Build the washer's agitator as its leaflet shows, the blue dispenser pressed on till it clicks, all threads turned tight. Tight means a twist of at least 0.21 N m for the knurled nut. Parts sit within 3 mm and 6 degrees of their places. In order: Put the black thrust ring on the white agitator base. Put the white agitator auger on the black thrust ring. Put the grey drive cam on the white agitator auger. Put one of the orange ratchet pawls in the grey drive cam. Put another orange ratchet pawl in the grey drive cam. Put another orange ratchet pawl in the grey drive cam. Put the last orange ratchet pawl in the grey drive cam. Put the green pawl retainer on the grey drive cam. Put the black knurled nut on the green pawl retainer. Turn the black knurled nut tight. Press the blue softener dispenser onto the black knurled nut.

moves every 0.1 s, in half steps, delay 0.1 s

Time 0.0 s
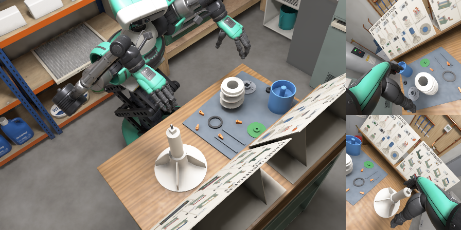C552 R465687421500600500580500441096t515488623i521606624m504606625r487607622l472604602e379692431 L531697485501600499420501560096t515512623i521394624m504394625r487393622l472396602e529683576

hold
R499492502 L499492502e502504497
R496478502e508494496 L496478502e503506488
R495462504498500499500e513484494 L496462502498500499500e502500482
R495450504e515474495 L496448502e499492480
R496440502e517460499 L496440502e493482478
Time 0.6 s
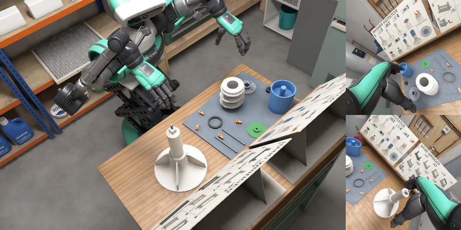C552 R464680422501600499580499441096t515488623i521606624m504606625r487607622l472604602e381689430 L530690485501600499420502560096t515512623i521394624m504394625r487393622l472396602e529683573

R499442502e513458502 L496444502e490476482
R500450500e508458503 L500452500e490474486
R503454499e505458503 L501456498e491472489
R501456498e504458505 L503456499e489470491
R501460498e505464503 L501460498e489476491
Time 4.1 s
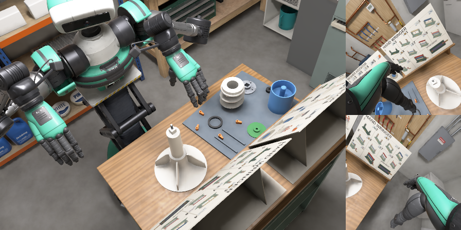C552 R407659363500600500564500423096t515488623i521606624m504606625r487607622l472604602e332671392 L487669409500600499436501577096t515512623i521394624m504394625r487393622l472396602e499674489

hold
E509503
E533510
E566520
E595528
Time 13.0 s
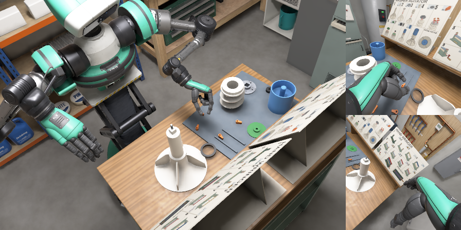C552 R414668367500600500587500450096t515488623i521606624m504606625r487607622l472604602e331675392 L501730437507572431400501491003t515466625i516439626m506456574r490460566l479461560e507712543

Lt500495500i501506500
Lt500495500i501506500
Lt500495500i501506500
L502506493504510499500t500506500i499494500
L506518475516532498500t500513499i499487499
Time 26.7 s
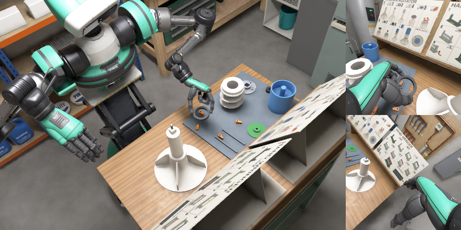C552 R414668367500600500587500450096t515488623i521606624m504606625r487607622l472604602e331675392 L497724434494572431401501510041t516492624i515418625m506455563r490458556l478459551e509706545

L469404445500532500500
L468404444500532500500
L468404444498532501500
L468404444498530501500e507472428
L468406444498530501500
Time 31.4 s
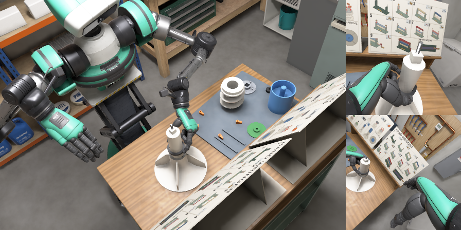C552 R414668367500600500587500450096t515488623i521606624m504606625r487607622l472604602e331675392 L475732399454571446424501565041t515492624i515417626m506455563r490457556l478459551e505718520

L498540501
L498520501
hold
hold
hold
L500500500t501493500i501508500
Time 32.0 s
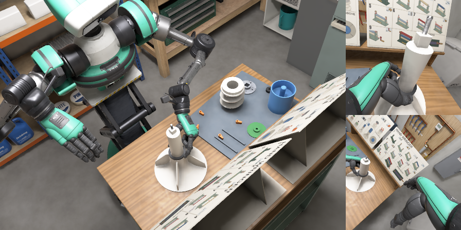C552 R414668367500600500587500450096t515488623i521606624m504606625r487607622l472604602e331675392 L475737399455571446424501565042t516493624i515416626m506455563r490457556l478459551e504721521

L500498500t499500500i500501500
Lt500501500i500499500
Lt500501500i500499500
Lt500502500i500498500
Lt500503500i500498500
Lt500506500i500493500m500501504r500501504l500501502
Lt499504500m500502507l501502505
Lm500502507r500502507
L511486514m500500506r500500504l500501503e511484517
L535460541m500499504r500500503l500500502
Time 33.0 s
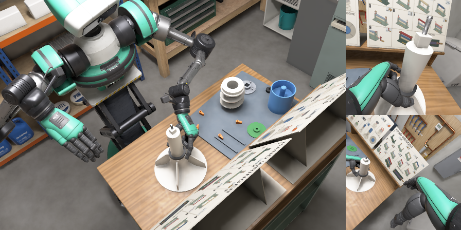C552 R414668367500600500587500450096t515488623i521606624m504606625r487607622l472604602e331675392 L475737399455571446424501565051t515498625i515408626m506458570r490459562l479461556e504720522

L555444563500504497500m500499503r500500502l500500502
L561448574504508492500
L562464576508516488500m500500501r500500502l500500502
L563478576515522483500r500501501
L563486575518528481500r500501501
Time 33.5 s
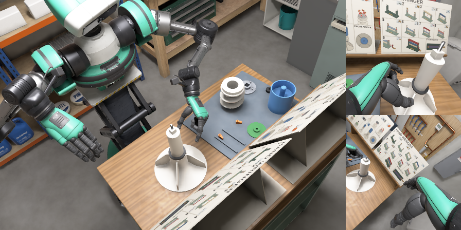C552 R414668367500600500587500450096t515488623i521606624m504606625r487607622l472604602e331675392 L488727415456576452429503570051t515498625i515408626m506457574r490459565l478461559e510707539

L561490577518530478500r500501501l501500501
L562492578518530478500
L562490578518528478500
L562490578517528479500
L562492578515528478500
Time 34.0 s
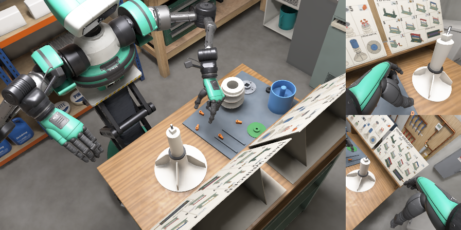C552 R414668367500600500587500450096t515488623i521606624m504606625r487607622l472604602e331675392 L503725435463589475448503586051t515498625i515408626m506457574r490460566l479461560e509697554

L561492577514528476500
L559492578512528473500
L559492578509528473500
L558492579509528473500
L558492579509528473500
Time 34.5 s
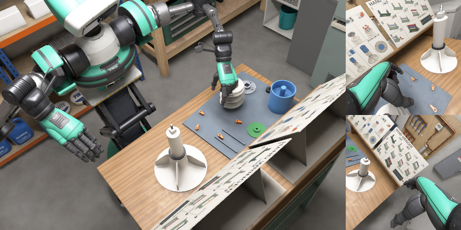C552 R414668367500600500587500450096t515488623i521606624m504606625r487607622l472604602e331675392 L519724455479597491470503595051t515498625i515408626m506457574r490460566l479461560e505689566

L558494579509530473500
L552500571507526477500
L541510554505520481500
L526516536504514486500
L514512517
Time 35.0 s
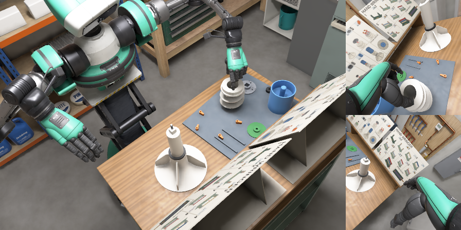C552 R414668367500600500587500450096t515488623i521606624m504606625r487607622l472604602e331675392 L532724472499600499491501600051t515498625i515408626m506457574r490460566l479461560e500683574

hold
hold
L498500501
hold
hold
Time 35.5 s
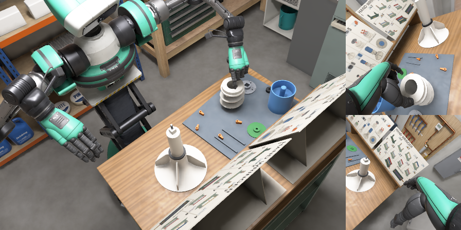C552 R414668367500600500587500450096t515488623i521606624m504606625r487607622l472604602e331675392 L533725474500600500493500600051t515498625i515408626m506457574r490460566l479461560e500683574

L500500500
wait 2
Lt500501500m500500501
Lt500504500i502496500m499499512
Lt500508500i505491500m499488533
Lt500511499i506489499m499458547
Lt500510498i507492498m501446537
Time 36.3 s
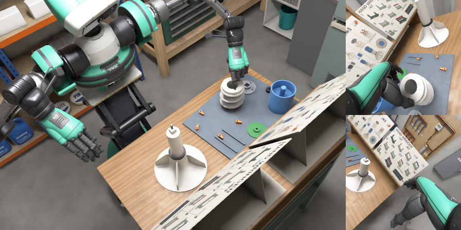C552 R414668367500600500587500450096t515488623i521606624m504606625r487607622l472604602e331675392 L533725474500600500493500600064t515505625i518400626m505452599r490460566l479461560e500683574

Lm501451516
Lm501473502
hold
hold
hold
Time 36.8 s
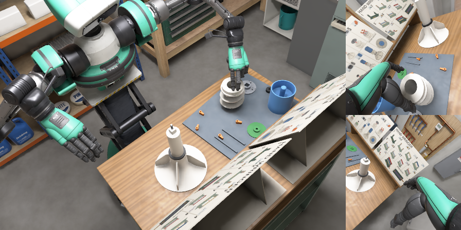C552 R414668367500600500587500450096t515488623i521606624m504606625r487607622l472604602e331675392 L533725474500600500493500600096t515513623i524398626m506394625r490460566l479461560e500683574

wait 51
L500522500500498500500
L501544502502498499500
L500552503502498499500
L501540502t500491502i500501500m500502500
L500526500t500489502i500503500m500505500
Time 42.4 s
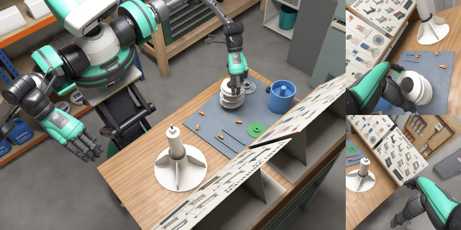C552 R414668367500600500587500450096t515488623i521606624m504606625r487607622l472604602e331675392 L533734474501600501492499600096t515511623i524399626m506394625r490460566l479461560e499683574

Li500502500
Lt500499501i500495499m500505500
L498502501m500505500
Lm500505500
Lt501501500m500505500
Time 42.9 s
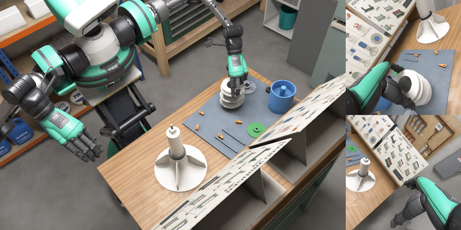C552 R414668367500600500587500450096t515488623i521606624m504606625r487607622l472604602e331675392 L533735474501600500492500600092t514507624i523398626m506403625r490460566l479461560e499683574

Lt501500500m500501500
Lt501485503i500505501m500507500r500500498l500500498
Lt501469503i499512503m500513500r500500497
Lt501460501i499516503m500518499r500500497l501500497
Lt501462501m500518499r500500497
Lm500519498r500500497l501500497
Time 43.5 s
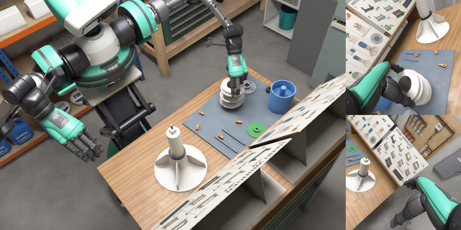C552 R414668367500600500587500450096t515488623i521606624m504606625r487607622l472604602e331675392 L533735474501600501492500600086t514504625i523402627m506404625r490460563l479461557e499683574

Li499515502r500500497
Lr500500497l500500498
L500494500r500500497l500500498
L498468497
L494438489r500499498l500499498
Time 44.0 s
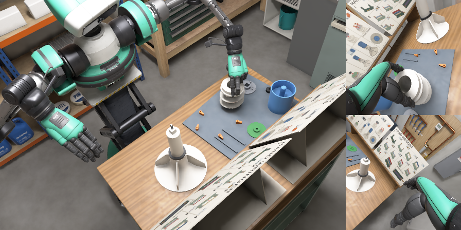C552 R414668367500600500587500450096t515488623i521606624m504606625r487607622l472604602e331675392 L533734474501600501492499600085t515503625i523402627m506404625r490460559l479461553e499683574

L479420473
L464418455500498500500
L451422439r499499499l500499499
L448422431e536528439
L445424431
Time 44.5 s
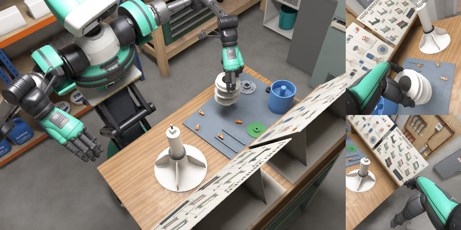C552 R414668367500600500587500450096t515488623i521606624m504606625r487607622l472604602e331675392 L524715463501600501491500600085t515503625i523402627m506404625r490459557l478459552e505688565

L445422431500498500500t500464500r500498499l500499499
L444426432
L442424431498498501500
L442424431
L444424432e515478396
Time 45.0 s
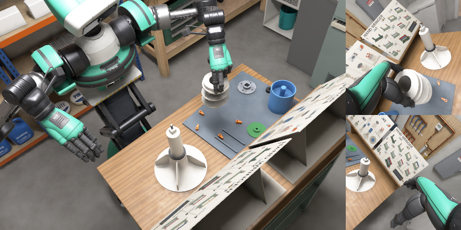C552 R414668367500600500587500450096t515488623i521606624m504606625r487607622l472604602e331675392 L511696446500600500489500599085t514503625i523402627m506403625r490457556l478458551e513690542

L445426431e508468397
L445426431500498500500e500462400
L445424431
L444424432
L444424432499498498500
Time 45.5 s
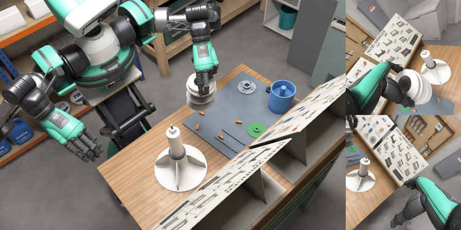C552 R414668367500600500587500450096t515488623i521606624m504606625r487607622l472604602e331675392 L497677428500600501488499599085t514503625i523402627m506403625r490457556l478458551e512681516

L444426432
L445426431
L445426431497498500500
L445424431
L444424432499498498500
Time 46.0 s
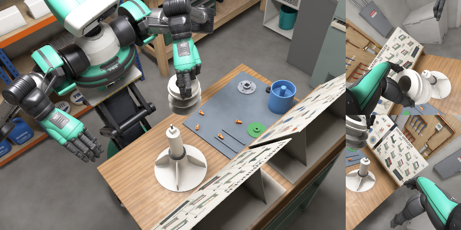C552 R414668367500600500587500450096t515488623i521606624m504606625r487607622l472604602e331675392 L484659411500600500487500599085t514503625i523402627m506403625r490457556l478458551e501667495

L445428434499498498500e427428438
L449438439e429426459
L464470455497498500500e454454478
L482506474e487492493
L495540491
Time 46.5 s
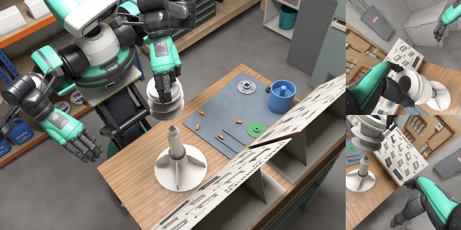C552 R413668367500600500587500450096t515488623i521606624m504606625r487607622l472604602e331675392 L473649398500600500485500599085t514503625i523402627m506403625r490457556l478458551e488654485

L502554499
L502560503
L501560502
L498558501
L498552501
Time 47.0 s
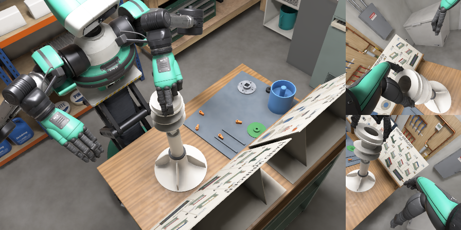C552 R414668367500600500587500450096t515488623i521606624m504606625r487607622l472604602e331675392 L473664397500600499485501599085t514503625i523402627m506403625r490457556l478458551e495663487

L500534503
L500514500
Lt499465500m501520499
L498498501
hold
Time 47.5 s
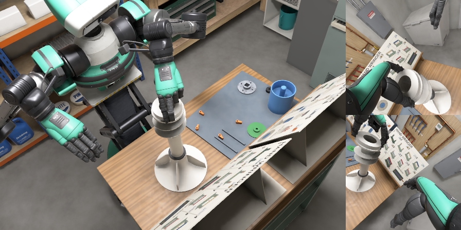C552 R414668367500600500587500450096t515488623i521606624m504606625r487607622l472604602e331675392 L473669397500600500485500599085t513503625i524402627m507403625r490457556l478458551e496666488

hold
hold
L501500502t502465500
L502502503
L505504506
L505504506
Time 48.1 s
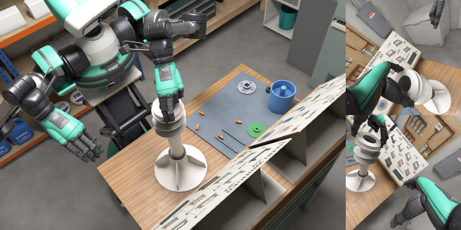C552 R414668367500600500587500450096t515488623i521606624m504606625r487607622l472604602e331675392 L474670398500600500485500599085t513503625i524402627m507403625r490457556l478458551e497667488

L504506505t503466501m499521499
L502508503
L501510502
L498510501
L498508501
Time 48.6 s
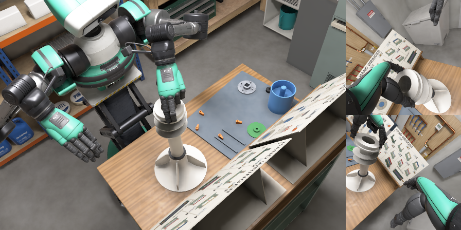C552 R414668367500600500587500450096t515488623i521606624m504606625r487607622l472604602e331675392 L474672398500600500485500599085t515503625i523402627m506404626r490457556l478458551e498669489

L498508501
L501506502
hold
hold
L498498501
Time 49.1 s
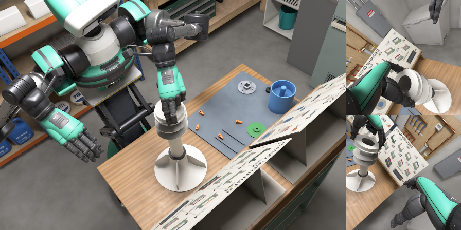C552 R414668367500600500587500450096t515488623i521606624m504606625r487607622l472604602e331675392 L474674399500600499485501599085t515503625i523402627m506404626r490457556l478458551e499670490

hold
Lt500465500i499513502
hold
L498512501
L496540501502498499500e509514508
L496564501503496498500e512526508
L496572501503494498500e512530508
L497572500e511532507
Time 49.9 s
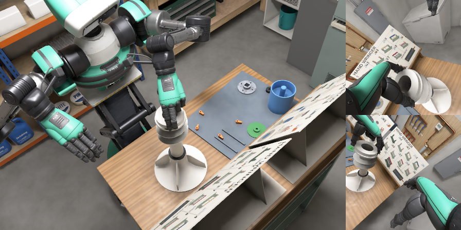C552 R414668367500600500587500450096t515488623i521606624m504606625r487607622l472604602e331675392 L474684398502600501483500599085t515502625i523402626m506403626r490457556l478458551e501674491

L496572501502496499500e510530510
L496570501502496499500
L496566501500496497500
L496556501t499466500i499514502
L498542501502498499500
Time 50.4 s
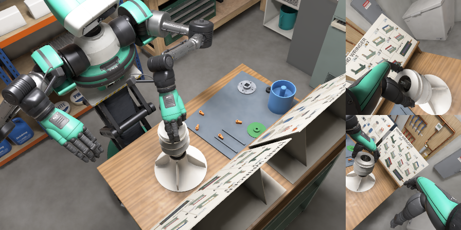C552 R414668367500600500587500450096t515488623i521606624m504606625r487607622l472604602e331675392 L473702398504600501480500598085t514502625i523402626m506403626r490457556l478458551e503682493

L498524501
L498510501
hold
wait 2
L498500501t500483502i500507502m500511500
L498502501t500499500i500500501m500500501
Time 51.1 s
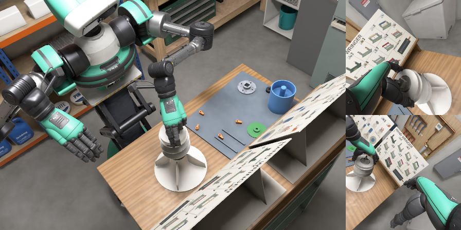C552 R414668367500600500587500450096t515488623i521606624m504606625r487607622l472604602e331675392 L473705398504600502479499598085t514502625i523402626m506403626r490457556l478458551e503683493

Lt500501500i500499500m500499500
Lt500501500m500499500
Lt500501500i500499500m500498500
Lt501501500m500498500
Li500499500
L501484502
L501456502
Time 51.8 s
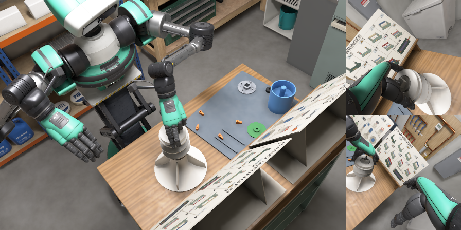C552 R414668367500600500587500450096t515488623i521606624m504606625r487607622l472604602e331675392 L473705398503600502479499598093t514506625i523398625m506399626r490457556l478458551e503683493

L500430500
L500424500t500502500m500497500r500502504l500502504
L498440501t501503499i500499500r500501504l500501503
L498468501t501503499r500502507l501502506
Li500499500l501500503
